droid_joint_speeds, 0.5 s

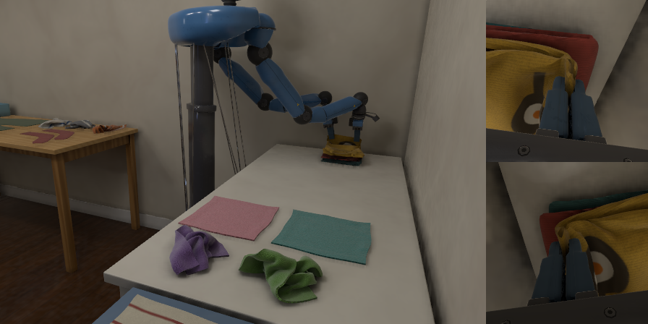R joints 12 33 76 13 -99 -141, 660 -286 907, 22 18 -96, -70 -65 -28, 7. L joints -45 41 63 -15 -90 -6, 570 -190 908, 35 2 -94, 71 65 28, 7. Torso joints 668. Base. Camera -718 -1620 1287, 44 85 -28, 89 -45 2

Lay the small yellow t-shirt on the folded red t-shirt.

[-0.16, 0.21, -0.48, -0.23, 0.12, 0.08, 0.94, 0.18, 0.02, -0.15, 0.28, 0.13, -0.09, 0.95, 0.000, 0.000, 0.000, 0.000]
